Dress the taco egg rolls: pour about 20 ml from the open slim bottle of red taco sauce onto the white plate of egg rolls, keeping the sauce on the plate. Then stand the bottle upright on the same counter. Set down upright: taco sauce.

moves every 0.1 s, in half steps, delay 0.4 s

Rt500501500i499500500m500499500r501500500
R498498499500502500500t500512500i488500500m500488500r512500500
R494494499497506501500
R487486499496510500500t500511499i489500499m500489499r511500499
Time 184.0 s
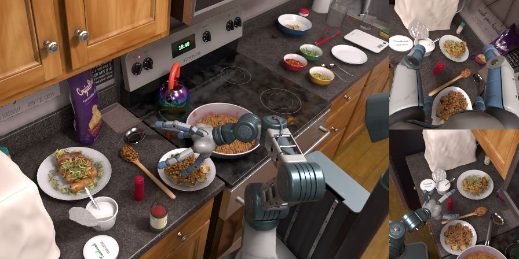C541 R503739493419557515530517594160t500407658i593500658m500593658r407500658e582692425

R483478499494516499500t500511499i490500499m500490499r510500499
R476474496491524500500t500512500i489500500m500489500r511500500
R468468492489530500500t500512500i488500500m500488500r512500500
R464466488488534501500t500511500i488500500m500488500r512500500
R463464485490536502500t500505500i490500500m500490500r510500500
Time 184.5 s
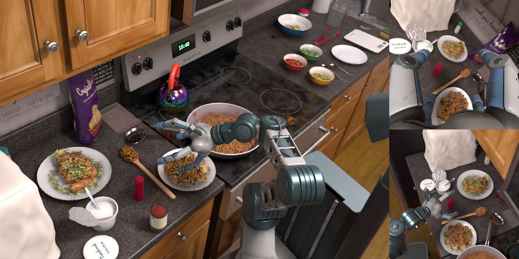C541 R501736493420557519536520591137t500423657i579500657m500579657r421500657e582694422

R463464481492536503500t500504500i495500500m500495500r505500500
R462464476494536504500t500504500i496500500m500496500r504500500
R463468470496536505500t500512499i485500499m500485499r515500499
R465470465497534507500t500505500i492500500m500492500r508500500
R470472460499534508500t500497500i502500500m500502500r498500500
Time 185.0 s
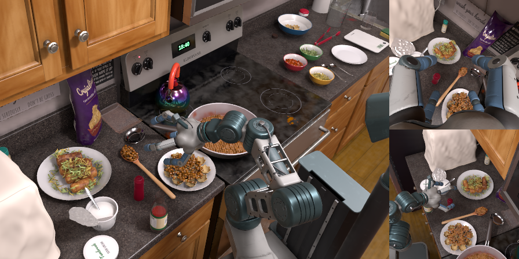C541 R493728491427559534558528576108t500436657i564500658m500564658r436500658e580702415

R472472459500532509500
R477472454504530511500
R482474452506528511500i503500500m500503500r497500500
R491476452506526511500e454476387
R495476452506522511500e473462398
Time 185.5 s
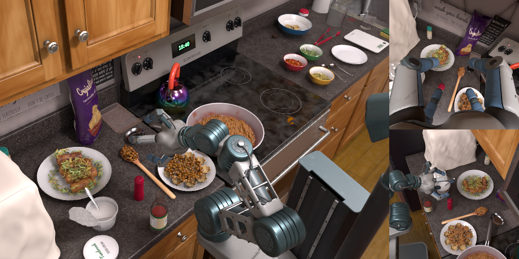C541 R485720484437556554577535553097t500441657i557500658m500557658r443500657e570710400

R502474452507520514500e509452416
R508472453508518517500e548448447
R518470451510518518500
R525466450511518520500
R534462445514516524500
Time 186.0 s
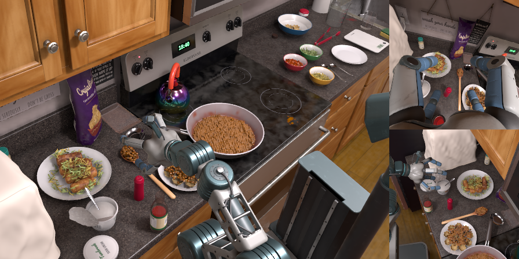C541 R481712471446547571583543535103t500439657i561500658m500561658r439500658e558703370

R542454440515516526500
R549450441516514529500
R553448445515510531500
R553452456512506527500
R547458464510504522500
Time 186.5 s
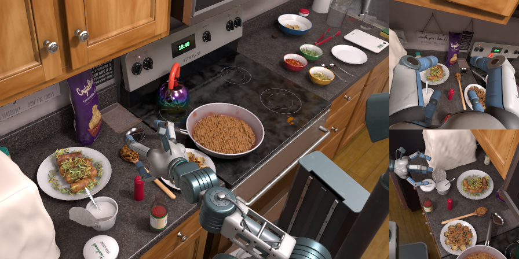C541 R489703458450529582578556528103t500439657i561500658m500561658r439500658e580695370

R536468474506502516500
R523478484503502512500
R510488492
R502496496501500503500
hold
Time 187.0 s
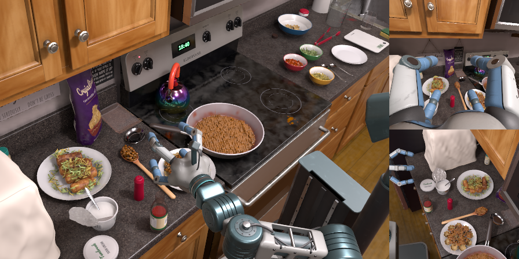C541 R502691447450510586566569530103t500439657i561500658m500561658r439500658e596694379

R500500500
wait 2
R500506500e499504497
R500514500e499512497
R500522500e499522497
R500528500e498530499
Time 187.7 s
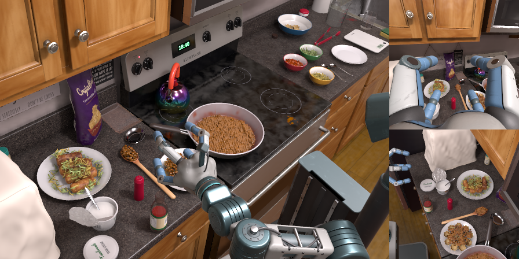C541 R503689446450507586564571531103t500439657i561500658m500561658r439500658e597694381

R500538500e500538500
R500546500e499542502
R498552499e500542500
R497550501e500542500
R500544500e500542500
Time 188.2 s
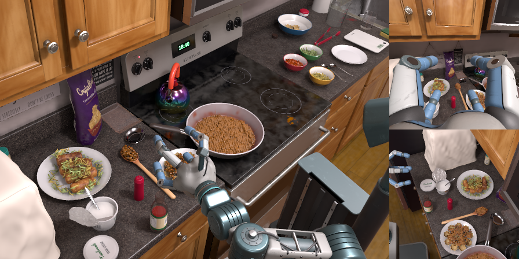C541 R503694446450507586564571531103t500439657i561500658m500561658r439500658e597700380

R500540500e500542500
R500542500e500542500
R500540500e498542499
R500542500e500544500
R500544500e500544500
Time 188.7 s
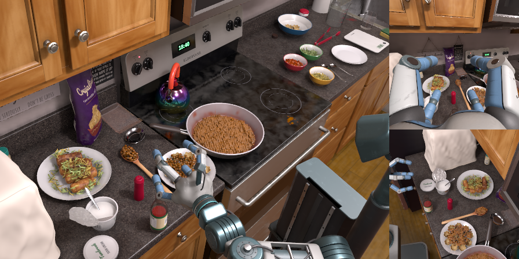C541 R503706446450507586564571531103t500439657i561500658m500561658r439500658e598709380

R500546500e500544500
R499542502e500544500
R500540500e500542500
R500540500e500540500
R500540500e500540500
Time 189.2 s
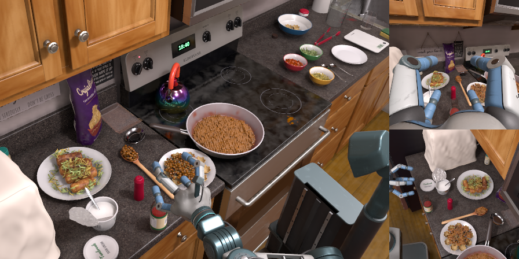C541 R503718446450507586564571531103t500439657i561500658m500561658r439500658e598723380

R500540500e498540499
R500542500e498542499
R500544500e500544500
R500542500e499544502
R500542500e499542502
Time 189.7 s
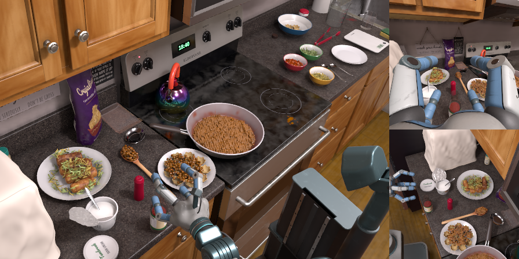C541 R503728446450507586564571531103t500439657i561500658m500561658r439500658e598731380

R500540500e498540499
R499542502e498542499
R500542500e500542500
R500540500e500542500
R500542500e500542500
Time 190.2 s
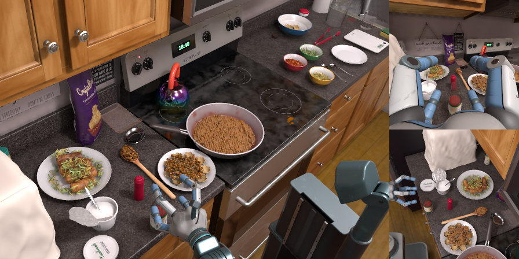C541 R503740446450507586564571531103t500439657i561500658m500561658r439500658e598745381

R499542502e498542499
R500540500e500540500
R500540500e500540500
R500538500e500540500
R500532500e498540499
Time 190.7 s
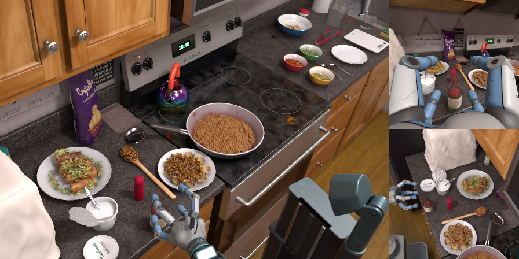C541 R503750446450507586564571531103t500439657i561500658m500561658r439500658e598753381

R500522500e498534499
R500514500e498520499
hold
hold
R497504507
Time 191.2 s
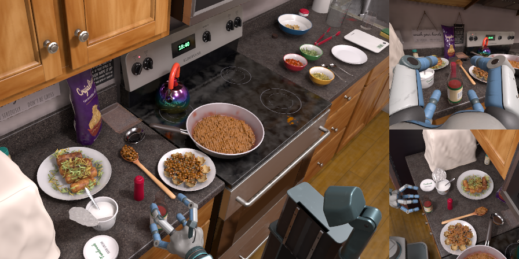C541 R503760446450507586564571531103t500439657i561500658m500561658r439500658e597766380

R492508518
R485512533
R481514542
R479512543
R479510537t500501500i499500500m500499500r501500500
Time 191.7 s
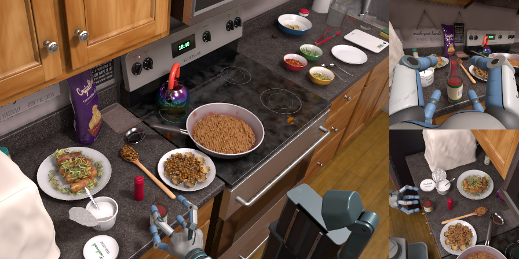C541 R503762447450507586564571531103t500439657i561500658m500561658r439500658e597767379

R484506526t500507500i490500500m500490500r510500500
R491504516t500503500i497500500m500497500r503500500
R497502507t500509500i487500499m500487499r513500499
Rt500499500i502500500m500502500r498500500
hold
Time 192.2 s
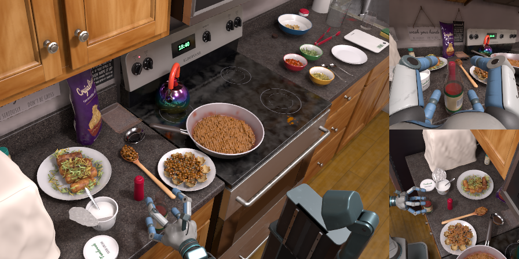C541 R498764457451507587564571530102t500439657i561500658m500561658r439500658e589773370

hold
Rt500498500
Rt500505500i495500500m500495500r505500500
Ri495500500m500495500r505500500
Rt500505500i495500500m500495500r505500500
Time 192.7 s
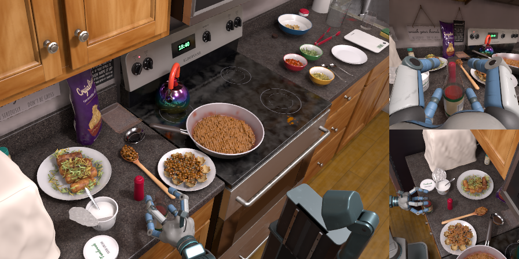C541 R497765458450507586564571531092t500444657i555500658m500555658r445500658e588774369

Rt500505500i495500500m500495500r505500500
Rt500505500i495500500m500495500r505500500
Rt500505500i495500500m500495500r505500500
Rt500505500i495500500m500495500r500500499
Rt500505500i495500500m500499500r499500500
Rt500505500i494500500
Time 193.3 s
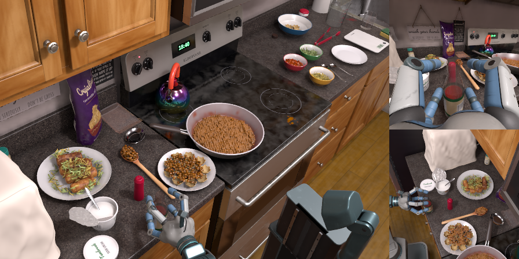C541 R497765458450507586564571531081t500451657i550500658m500550658r449500658e588774369

Rt500505500i494500500
Rt500505500i494500500
Rt500505500i494500500
Rt500505500i494500500
Rt500505500i494500500
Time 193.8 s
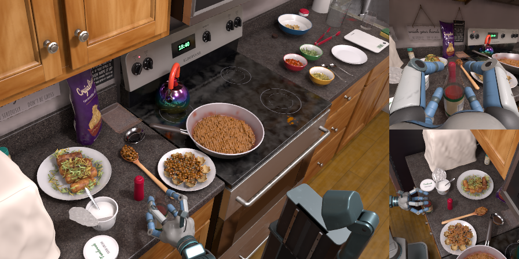C541 R497765458450507586564571531072t500458657i542500658m500549658r449500658e588774369

Rt500505500i494500500
Rt500505500i494500500
Rt500505500i494500500
Rt500499500i494500500
Rt500505498i492500497m500491498r509500498
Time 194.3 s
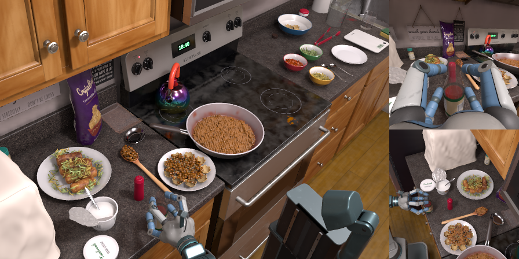C541 R497765458450507586564571531064t500466657i534500658m500549658r449500658e588774369

Rt500517492i475500487m500472491r528500492
Rt500528486i461500475m500457482r544500483
Rt500530484i458500471m500453478r547500479
Ri459500472
Rm500455479
hold
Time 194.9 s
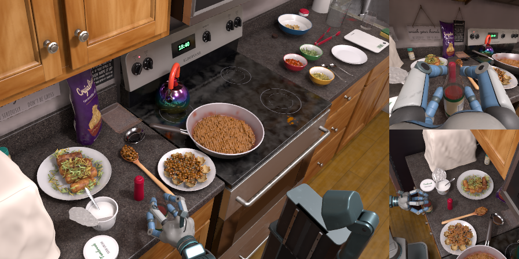C541 R497765458450507586564571531055t500471656i527500657m500545657r453500657e588774369

Rt500528485
hold
R500498500
R500490500
R500478500
R500456500
R500442500
R500432500
R500434500
R500448500
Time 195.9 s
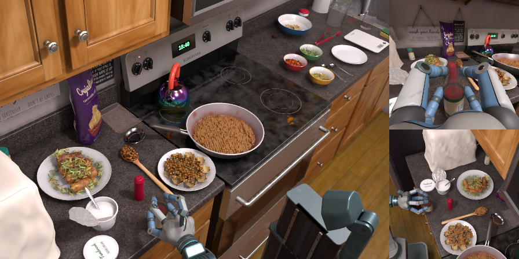C541 R497762458450508586564571531054t500471656i527500656m500544657r453500657e587773369

R500468500
R500484500
hold
hold
hold
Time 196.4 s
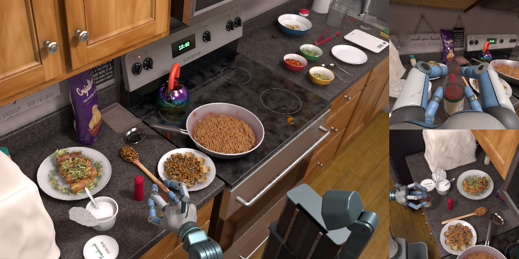C541 R497747458450508586564571531054t500471656i527500656m500544657r453500657e584769371

R496490500
R489480504503500499500t500527486i459499472r546499479
R479468508503500497500i459499472r546499479
R469456515506498496500i459499472r546499479
R452448524510494493500i459499473r546498479
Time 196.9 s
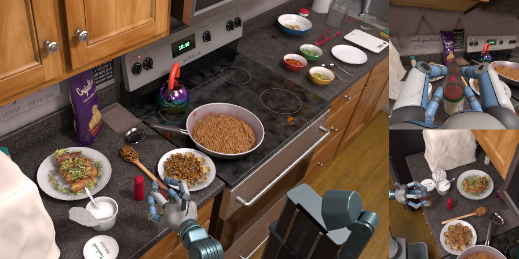C541 R497746458450507586564571531054t500471656i527500656m500544657r453500657e584769371

R438448536513490491500i459499473r546498479
R427456546515488487500i459499473r546498479e423492509
R424466551517484486500i459498473r546498479
R424480556518482484500i459498473r546498479
R425492559519480482500i459498473r546498479
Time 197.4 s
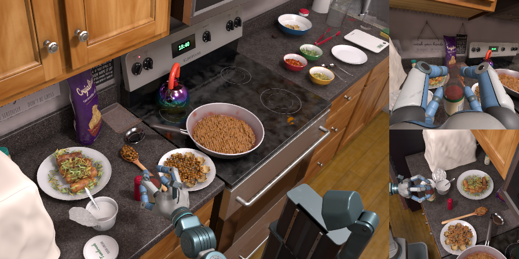C541 R487734463447505585566565537054t500471656i527500656m500544657r453500657e571765374

R426504557520478480500i459498473r546498479
R429510556518478480500i459498473r546498479
R433516556518478480500i459498473r546498479
R436520555518478480500i459498472r546498479
R438526555516478479500t500528485m500454478
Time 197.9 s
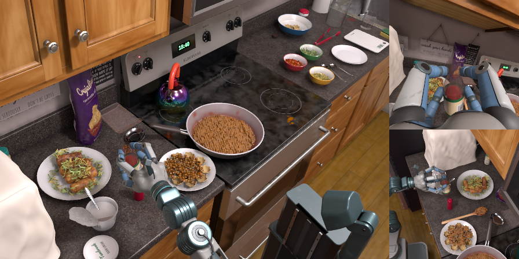C541 R467730478436502577568547556054t500471656i527500656m500544657r453500657e553764382

R440528554517478477500
R444530552516480474500
R447532549516480474500
R448534547516480474500
R453536547517482472500
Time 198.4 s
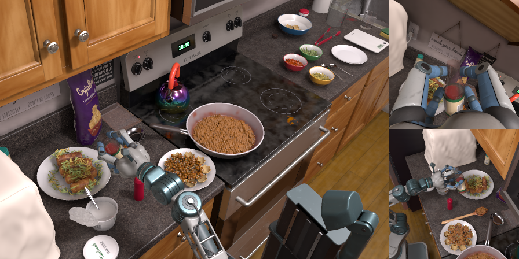C541 R450736492423506564563525573054t500471656i527500656m500544657r453500657e542760399

R456536544517484472500
R460536541518484471500
R463536538516486470500
R467538535516488470500
R470536533518490471500
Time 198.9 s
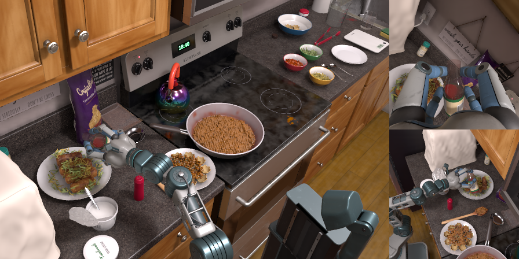C541 R438744503417516554555502584054t500471656i527500656m500544657r453500657e535757414

R473534530518490469500
R478532525520492470500
R482528520521494472500
R489518510524496476500
R497506501526500477500
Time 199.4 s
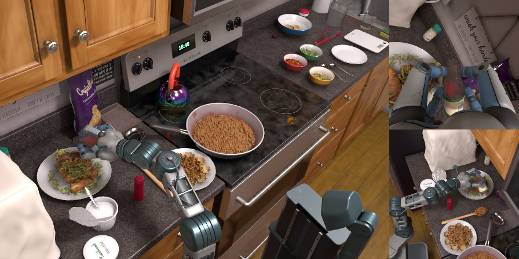C541 R429754513418531548542476588054t500471656i527500656m500544657r453500657e527756430

R500500496527500479500
R500500496525500483500
R499502497524502485500
R500502496522502486500
R498502495519500487500
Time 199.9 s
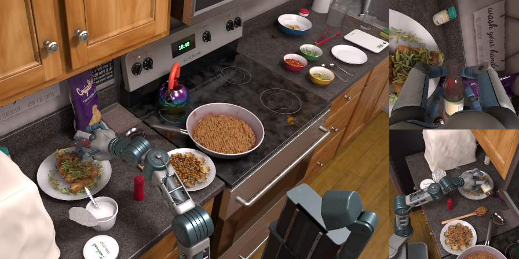C541 R426760516425540553529448580054t500471656i527500656m500544657r453500657e521758433

R499502497516500488500
R499500497513500491500
R499498497510500493500
R502498501506502496500
R499496497505500498500
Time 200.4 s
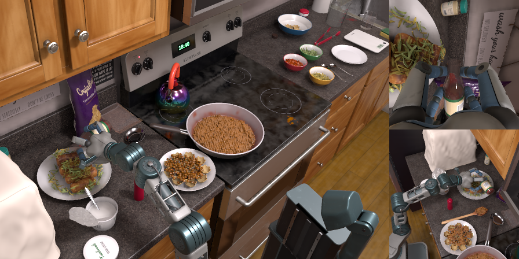C541 R426761516430539560521431569054t500471656i527500656m500544657r453500657e520758428

hold
hold
hold
hold
hold
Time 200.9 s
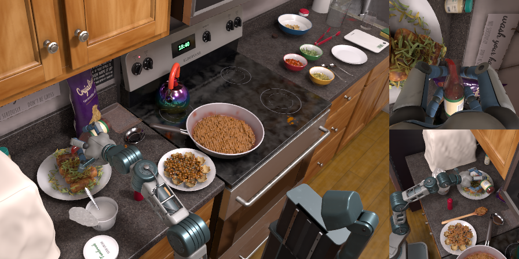C541 R426761516432538562519427565054t500471656i527500656m500544657r453500657e519758427

hold
hold
hold
R504498502488500508500
R505496504476500515500
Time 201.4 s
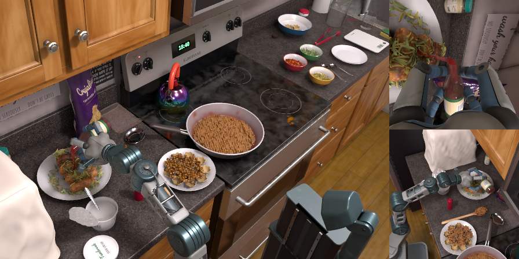C541 R426760516432538562519427565054t500471656i527500656m500544657r453500657e519758427

R506496507472500518500
R503496503474500519500
R502496501477500518500
R503496503478500514500
R503496503481500513500
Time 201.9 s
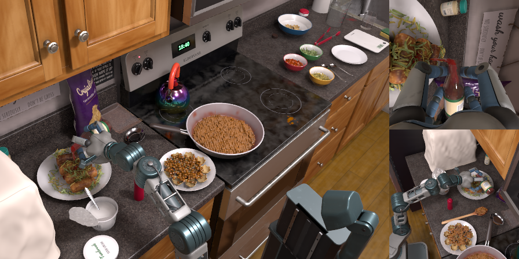C541 R426760516428540557525438574054t500471656i527500656m500544657r453500657e520758430

R504494500480500515500
R509482489483500519500
R515468481483502523500
R523460473484506526500
R527460470484508526500
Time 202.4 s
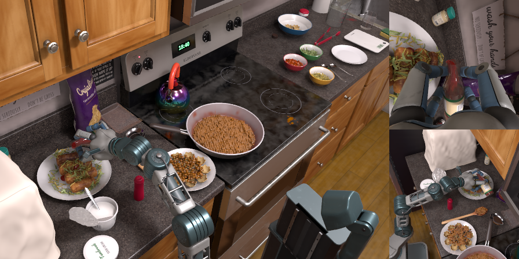C541 R426759517423540550533459585054t500471656i527500656m500544657r453500657e522757435

R530460467486508527500
R534458467485510528500
R537458462485510528500e524500441
R539460458485512528500
R541462457485514528500
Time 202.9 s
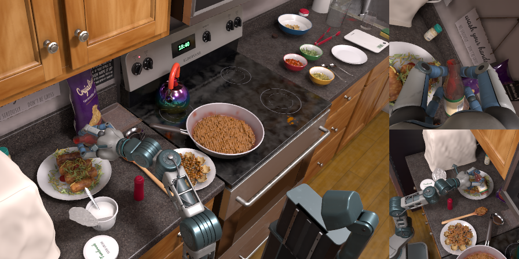C541 R431751511418530548543479588054t500471656i527500656m500544657r453500657e527756431

R545462459485516528500
R546462457485518528500
R548466456486520527500
R551468455486520527500
R552470453484520526500
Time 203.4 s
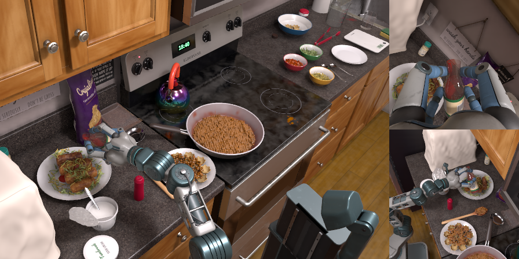C541 R441740501417515554555504583054t500471656i527500656m500544657r453500657e534757416

R552474453482522525500
R552478453483522523500
R554484452483524523500
R558488454481524522500
R560494450480524520500
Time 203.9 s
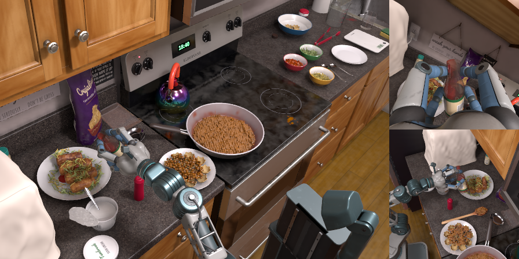C541 R455731488427503568565533569054t500471656i527500656m500544657r453500657e544761394

R563502454478522519500
R566516451478522519500
R569530454479520517500
R566550455481516513500
R563568462484510510500
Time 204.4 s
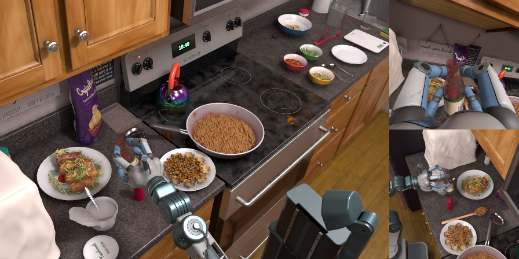C541 R471729476441502581567557547054t500471656i527500656m500544657r453500657e556762381

R550586472491506505500
R539596480e557530471
R525594489
R514584493
R507564499
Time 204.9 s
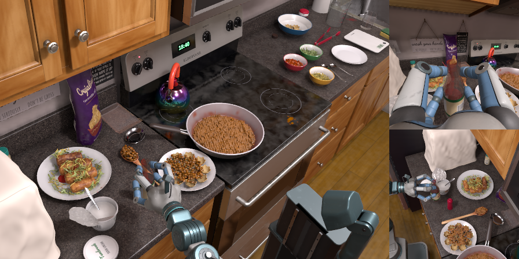C541 R488744465450507586564570531054t500471656i527500656m500544657r453500657e573766374

R503544499
R500526500
R499514502
R500504500
hold
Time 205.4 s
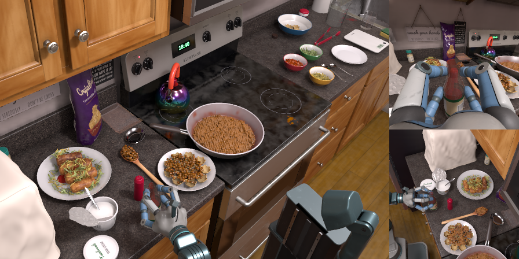C541 R491762463451508587564570531054t500471656i527500656m500544657r453500657e580772370

hold
hold
hold
hold
hold
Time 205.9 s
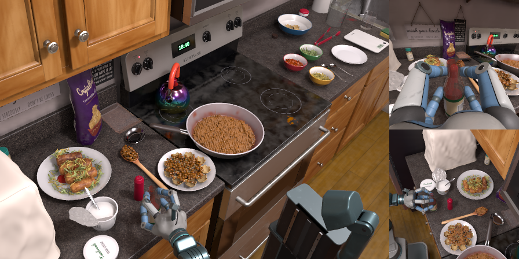C541 R491765463451508587565570530054t500471656i527500656m500544657r453500657e581772370

hold
hold
hold
hold
hold
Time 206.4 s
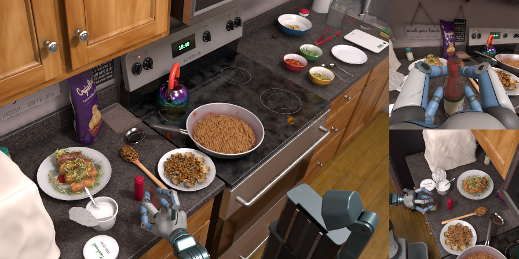C541 R491765463451508587565570530054t500471656i527500656m500544657r453500657e581772370

hold
hold
hold
hold
hold
